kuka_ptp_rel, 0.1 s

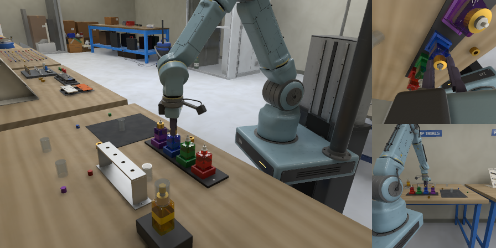R joints -7 26 2 118 -13 42 20, 487 69 95, 0 0 -100, -35 -94 0, 22. Torso joints 519. Base. Camera 637 818 448, -23 -89 -40, -97 24 2

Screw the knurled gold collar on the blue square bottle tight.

PTP_REL {A1 -2.33, A2 0.19, A3 -3.20, A4 -0.29, A5 2.27, A6 0.39, A7 10.14}
GRIP(12.6)
